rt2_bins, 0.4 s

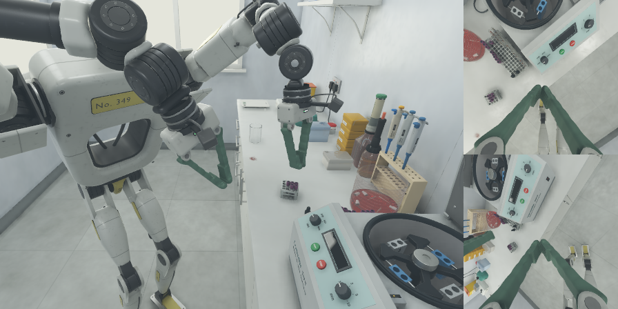R 599 -28 358, 17 41 -90, -8 -90 -42, 0. L 648 194 329, 17 -1 -99, -7 -100 -1, 0. Camera 935 -354 674, -61 64 -48, 72 70 2

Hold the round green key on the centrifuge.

0 196 150 96 161 116 119 254 156 89 109 128 116 122 255
